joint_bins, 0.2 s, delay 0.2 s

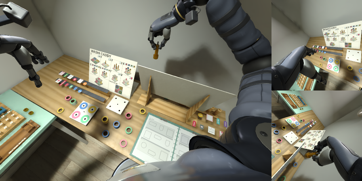R joints 77 62 -46 107 92 -85 -13, 514 -274 473, 13 -10 -99, 60 80 0, 7, tips 16 34 124, 24 56 125, 7 57 125, -10 42 56, -22 41 51. L joints 104 51 -72 122 78 -98 69, 474 173 495, 0 0 -100, -100 0 0, 96, tips 15 12 123, 21 -106 124, 4 -106 125, -13 -107 122, -28 -104 102. Torso joints 844. Base. Head -20 52. Camera 122 -27 728, 58 -21 -79, -34 -94 0

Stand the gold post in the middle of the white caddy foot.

128 128 128 128 128 128 128 0 128 128 128 128 128 128 128 128 128 128 128 128 128 128 128 128 128 128 128 128 128 128 255 128 128 128 128 128 128 128 128 128 128 128 128 128 128 128 128 128 128 153 128 128
